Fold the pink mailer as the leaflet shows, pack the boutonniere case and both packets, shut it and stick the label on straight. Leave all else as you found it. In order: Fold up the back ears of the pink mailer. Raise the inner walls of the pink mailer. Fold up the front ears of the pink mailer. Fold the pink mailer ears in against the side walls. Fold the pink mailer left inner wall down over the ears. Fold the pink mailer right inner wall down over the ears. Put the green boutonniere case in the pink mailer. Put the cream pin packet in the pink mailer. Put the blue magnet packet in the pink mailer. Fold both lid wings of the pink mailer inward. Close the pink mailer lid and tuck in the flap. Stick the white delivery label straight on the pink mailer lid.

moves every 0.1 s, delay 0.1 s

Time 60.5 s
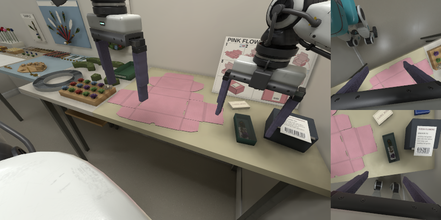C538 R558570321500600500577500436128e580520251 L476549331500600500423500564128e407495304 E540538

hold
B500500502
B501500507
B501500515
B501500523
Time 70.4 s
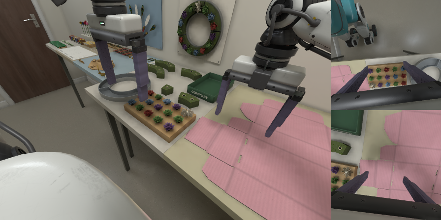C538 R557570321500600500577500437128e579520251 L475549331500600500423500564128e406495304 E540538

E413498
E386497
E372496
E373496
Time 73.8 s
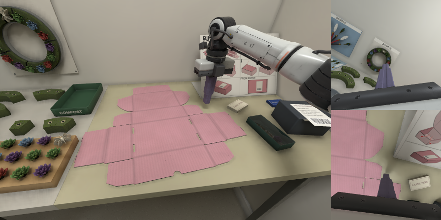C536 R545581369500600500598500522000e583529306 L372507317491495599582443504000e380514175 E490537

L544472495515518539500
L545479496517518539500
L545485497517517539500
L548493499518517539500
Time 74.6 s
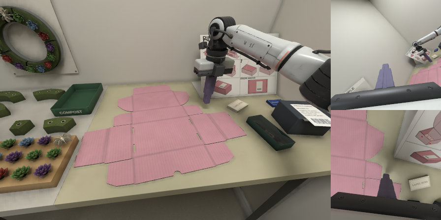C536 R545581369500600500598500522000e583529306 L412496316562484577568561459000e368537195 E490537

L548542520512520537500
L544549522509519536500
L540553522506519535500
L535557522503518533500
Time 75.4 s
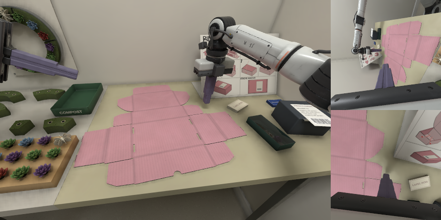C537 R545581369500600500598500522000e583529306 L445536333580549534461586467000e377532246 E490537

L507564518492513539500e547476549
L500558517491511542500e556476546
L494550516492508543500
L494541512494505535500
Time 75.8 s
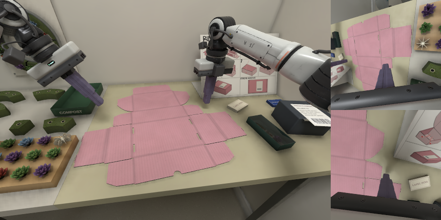C537 R545581369500600500598500522000e583529306 L450564341545589511415546473000e397523269 E490537

R500502500 L495534508496502524500
R499513500 L497532504498501513500
R499524500 L500531501
R499524500 L501525500
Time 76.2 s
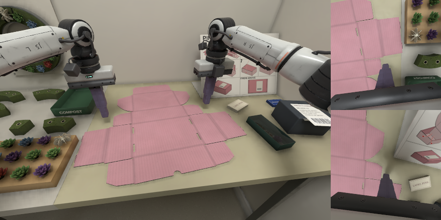C536 R545583369500600500598500522000e583530306 L447582346500600499402500478000e414522279 E490537

R500516500 L500516500
R500508500 L500507500
hold
hold
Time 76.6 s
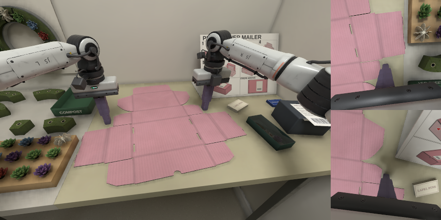C536 R545590369500600500598500522000e585533306 L447589346500600500402500478000e413525280 E490537

R494503498 L507503502
R488503497 L513503503
R487503497 L515503503
R491502499 L510502502
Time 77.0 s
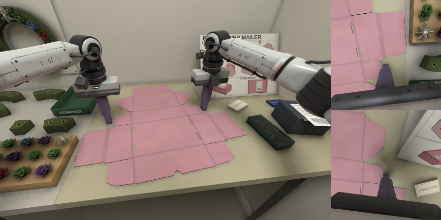C536 R543590368501600500598499522000e583533306 L449589347499600500403499477000e415525280 E490537

R492497499 L509497502
R491491499 L509491502
R490484498 L510484501
R489480497 L511480501
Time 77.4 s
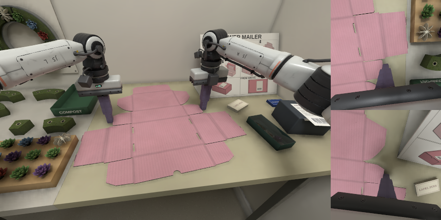C537 R543588368502600500598498521000e583532306 L450588347498600499403498477000e417524281 E490537

R488481497 L513481502
R487482497 L514483502
R485484497 L515484502
R487487497 L514487502
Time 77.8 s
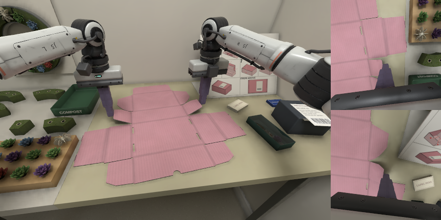C536 R540580368502600500598498521000e580528306 L452580348498600500403498477000e420521281 E490537

R500498500 L501498499
R515509504 L486509496
R521519505 L479519495
R517525504 L482525496
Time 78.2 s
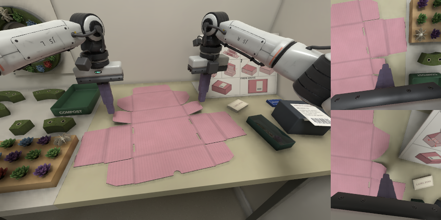C536 R541579368501600500598499522000e580528306 L452579347499600500403499478000e419521281 E490537

R506525501 L494524499
R496519499 L504519501
R491509498 L510509502
R490499498 L511500502
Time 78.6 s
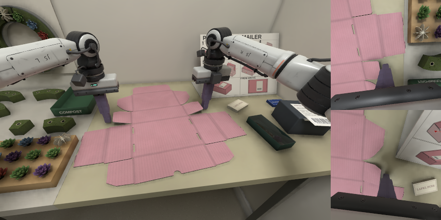C537 R544589368500600500598500522000e584533306 L448588347500600500403500478000e414525280 E490537

R491490498 L509490502
R492484498 L507484502
R489483498499499503500 L510483502501500497500
R486484497498500506500 L514483503502500493500
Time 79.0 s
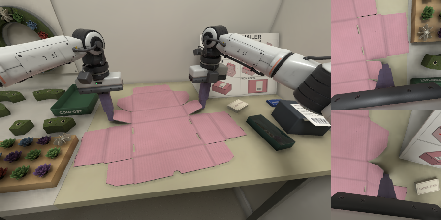C536 R541585368500600500598500522000e582531306 L452585347500600500403500478000e418524281 E490537

R480485496498500510500 L520485505502500490500
R474488494498500513500 L525488506503500488500e499499500
R469493493497500514500 L532493507503500487500e500501500
R466498492497500513500 L534498508503500487500
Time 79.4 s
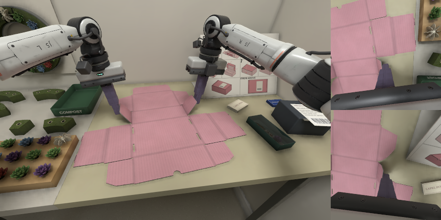C536 R532579366487599497597514522000e581530306 L460579349513599503403514478000e418523281 E490537

R466506493497500511500 L534506508502500488500
R469514494498500510500 L531513507502500490500
R475519495499500507500 L525519505502500493500
R483520496499500504500 L518521504
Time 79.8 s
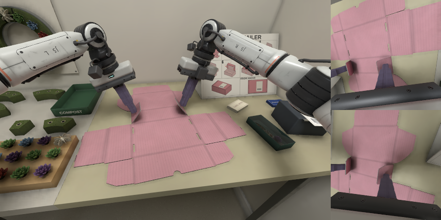C537 R518581363470595493593531521000e580535307 L474581353530595506407531479000e419527282 E490537

R490516497 L510516502
R496509499 L504509501500500499500
R500493500 L500493500
R502479501 L498479500500500500500
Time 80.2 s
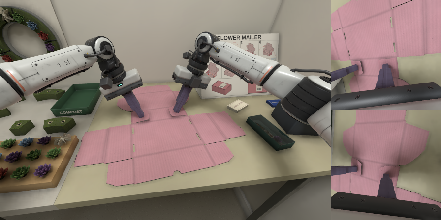C536 R513587362467594493592534521000e579539307 L479587354533594508408534479000e421531283 E490537

R505463501501500497500 L495463499499500503500
R509456499502500493530 L492456496498500507530
R522462496502500490500 L483462487498500509500
R537473492502500490500 L471474478498500509500
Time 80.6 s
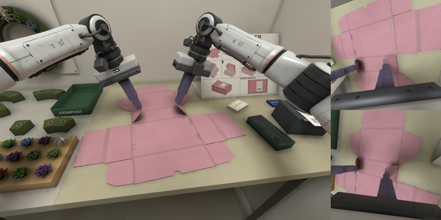C537 R514576362470595493593531522000e577530307 L478576353531595507407531479000e424523283 E490537

R547487489501500492500 L463488472498500508500
R551499488501500495532 L461498469499500506500
R551506487501500496500 L460504468499500504500e457498479
R549509486500500496500 L460508470498500504520e462500478
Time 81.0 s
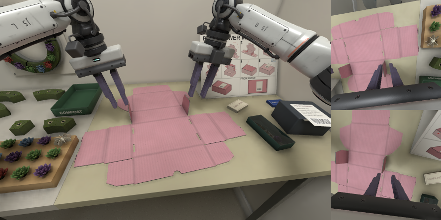C536 R534567357483598497596518522050e588527304 L463567342517598505404518478030e412517277 E490537

R546518487500500496500 L460517478498500504500e469505481
R544526488500500496500 L461526487498500504500e474510484
R542530488500500496500 L461531492498500503500
R538528489500500497500 L463530494499500503500
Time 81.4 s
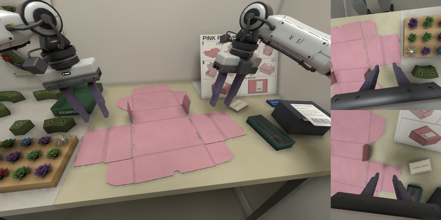C536 R555574352488599498597512522050e605531296 L446573332512599503403512477050e397519268 E490537

R523518493500500498500 L477519496499500502500
L493506499
R501501500 L500500500
R500500500
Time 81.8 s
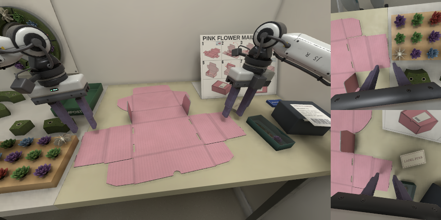C536 R565582349491600498597509522050e613535291 L435582330509600502403509477050e392523264 E490537

R499501503 L500502500
R495510516 L501511500
R491520528 L501520501
R492520521 L501519501
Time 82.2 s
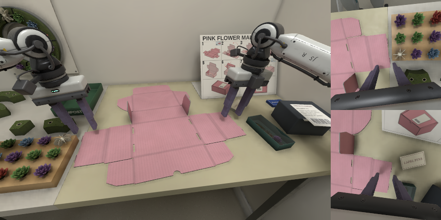C536 R565583350491600498597509522050e611535293 L436583330509600502403509477050e392524265 E490537

R495513507 L502514501
R495506499 L506506500
R492504498 L509504501
R491502498 L509503502
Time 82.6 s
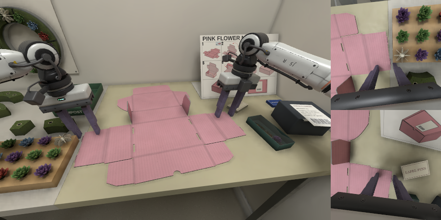C536 R562589357492600499597508522051e606537296 L436589331508600502403508477052e392527265 E490537

R492500498 L507500501
R494495499499499503500 L506495501
R494488498499499504500 L506488501501500496500
R492479498499500507500 L508480502502500492500
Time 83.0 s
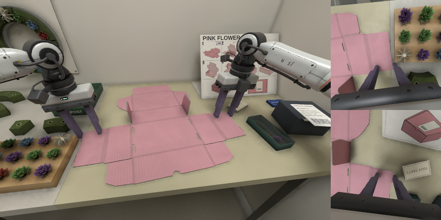C537 R561589357493600498597507522052e606537296 L437589330507600501403507477053e393526266 E490537

R488474497498500510500e501490498 L510474502503501490500
R484473497498499511500 L515473503503501489500e496493494
R482474496498499511500 L519474504502500489500
R480479496498499509500 L520478504502500491500
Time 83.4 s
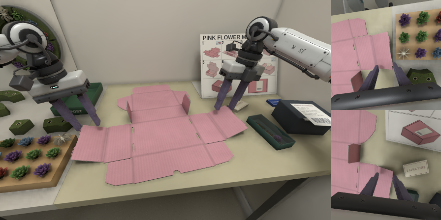C536 R559578356483598496596517522053e606532296 L439578331517598504404518478053e391524264 E490537

R485486497498500507500 L515486503502500493500
R504498501499500506500 L496498499501500494500
R523510505499500505500 L477511495501500495500
R525521506 L475521495
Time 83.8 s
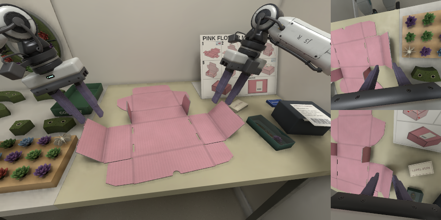C536 R556573355474596494594527522050e606531296 L442572332526596506406527478051e390523263 E490537

R516527504 L484527496500500499500
R505529501 L495528499
R497525499 L503525501
R492514498 L508514502
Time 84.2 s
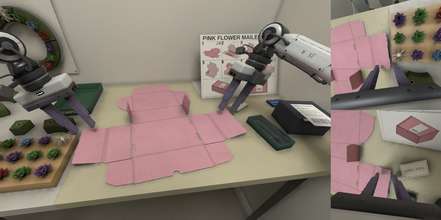C537 R563583357471596493593529521050e609536294 L435583330529596506407530478050e385529258 E490537

R489503498 L511503502
R490493498500500502500 L511493502501500498500
R491485498499499504489 L509486502501500496489
R488480497 L511480502
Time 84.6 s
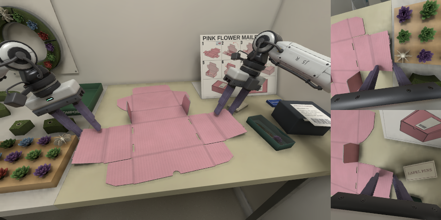C537 R560586356471596493593530521052e609538294 L438586331529595507407530478052e386530259 E490537

R487480497500500502475 L512480503500500499475
R488483498500500501500 L512482503500500499500
R488486498500500501487 L512486503500500499470
R489489498 L511489503501500499500e504492502
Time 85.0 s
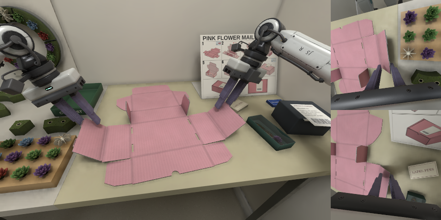C536 R555578355468595493592532521027e607535295 L443578332531595507408532478027e388528261 E490537

R491492497499500502486 L510491502501500498486
R496497499 L504496501
R505502501 L495502500
L494502499
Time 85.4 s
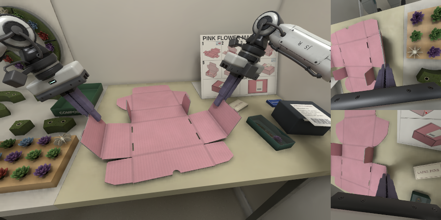C536 R551574354466594492591535521002e606534296 L447574333534594508409535479003e389526262 E490537

hold
hold
hold
R502497501502500493500 L499497501499500506500
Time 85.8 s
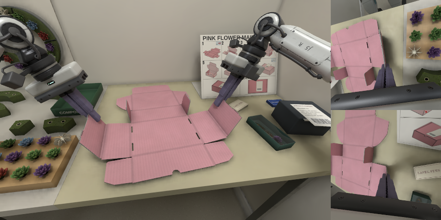C537 R552575354465593492591536521002e607535296 L447574332535593508409536479003e389526262 E490537

R499494500503500489500 L502494501498500511500
R496492499503500488500 L503492501497500513500
R495491498502500488500 L505491502497500512500
R491487498503500486500 L509487502497499514500
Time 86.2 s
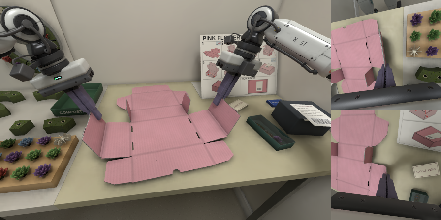C536 R550572354476597495594525522002e604532297 L448572333524597506406525479003e394522266 E490537

R487482497504500484500e477475508 L513482503497500516500
R483476496503500487500e476469505 L518476504497500513500
R480474495502500492500e477467502 L520474505498500508500
R476476495e479470500 L523476505
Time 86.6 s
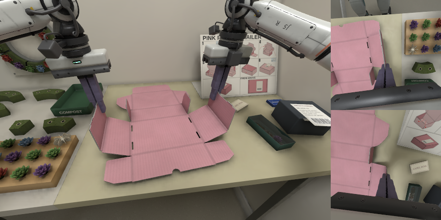C537 R545565353497600499597503522002e594522300 L453565334503600501403503478003e409513274 E490537

R473479494e480478500 L527479506
R471484494e480486502 L530484507
R470490494 L531490507500500500500
R472496494 L527496506
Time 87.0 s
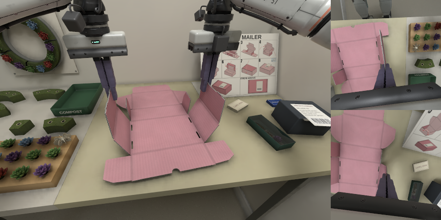C536 R536556351501600500598499522002e585511301 L463556336500600500403500478003e423508278 E490537

R478499495500499501540 L521500505501500499540
R492499498500499504540 L507500502501500496540
R507499501499500507540 L493499499502500493540
R518501504498500508540 L482501496502499492540
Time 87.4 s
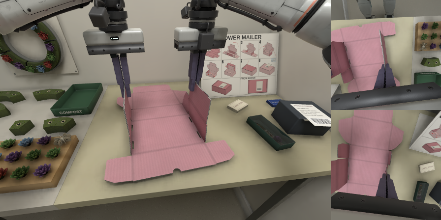C537 R526555348499600500597501522002e580511301 L473555339501600500402501478003e431508279 E490537

R523504505498500507540 L478503495501499492540
R525505506499500507523 L476505495501500493500
R526506506499500507500 L474506494501500493500
R532509507498500508500 L467509492501500492500
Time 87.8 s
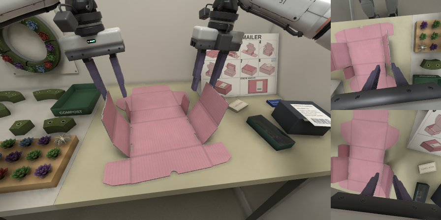C537 R535556350488599498597512522050e590514300 L464556337512599503403512477045e415511275 E490537

R537508508498500508500 L462509490501500492500
R533493502 L470493487501500495500e471501480
R524476492500500501480 L483476481500500499480
R517479475500500498500 L496478467499500502500
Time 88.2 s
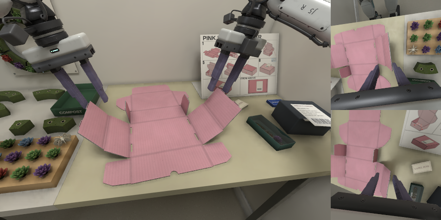C537 R549557353478597495595522522050e600518296 L450557332522597505405523478050e399515267 E490537

R515493461500500496500e529497479 L504492455499500504500
R514501453501500495500 L508500449499500505500
R514502449501500495500 L509502447498500505500
R514503449500500496500 L510503447498500504500
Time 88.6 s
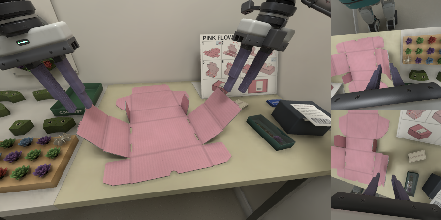C537 R556552338483598497596518522032e611517288 L450551315518598505404518478030e391511259 E490537

R513506452499500496470 L510506450498500504470e490495485
R508516461499499495500 L509515459498500505500e495496491
R503527473500499495500 L509526472497500505500e499501499
R498539486500500495500 L508539487497500505500e503507508
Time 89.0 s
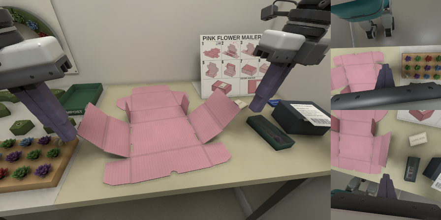C536 R561555318489599499597511523000e622521279 L454555294511599504403511477000e387510253 E490537

R494548495500500495500 L509548498498501505500e506512515
R491552500500500495500 L508552503498501505500e508514518
R491548500501500495500 L507549503499500505500
R495529499 L505530502
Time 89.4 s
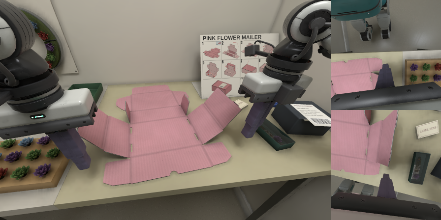C537 R559575315497600499597503523000e624526278 L458575291503600500403503478000e389514258 E490537

L502510500
R500500500 L500500500
R500499501500500500500
hold
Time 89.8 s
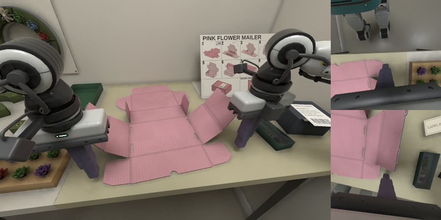C536 R558583314500600500597500523000e623528279 L459582292500600500403500477000e390517261 E490537

R499501500 L500501500
R494509498 L498508501
R490517497500501500500 L496517502499501500500
R492519498 L498519502
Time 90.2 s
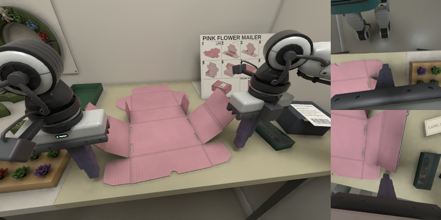C536 R557584314500600500597500523000e623528280 L459584292500600500403500477000e390518261 E490537

R495516499 L502516501
R493509498 L507509501
R490503497 L510503502
R490504498 L510503502
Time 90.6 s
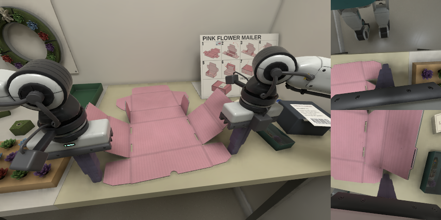C536 R554590314501600501598499522000e621530282 L459590293500600500402500478000e390521262 E490537

R492503498 L509502502
R491498498 L509497502
R491491498e498494501 L509491502
R490484498e497490501 L510483502
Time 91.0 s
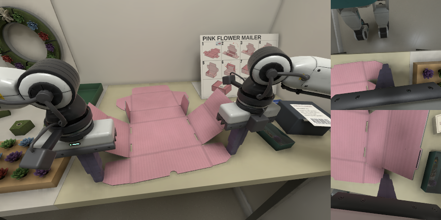C536 R553590313503600500598497521000e620529283 L460590293497600499403497478000e392520264 E490537

R489481498 L512480502
R489482498 L512481503
R488482498 L512482503e506489501
R487484497 L514484504
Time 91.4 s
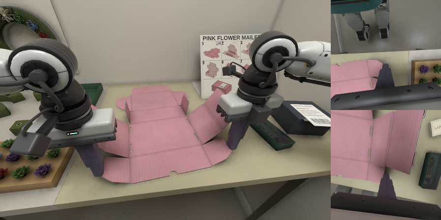C536 R551583313502600500598498522000e618526284 L461583293498600499402498478000e394517264 E490537

R489488497 L512487503
R502498500 L499497500
R516509503 L485509497
R521518505 L479519496
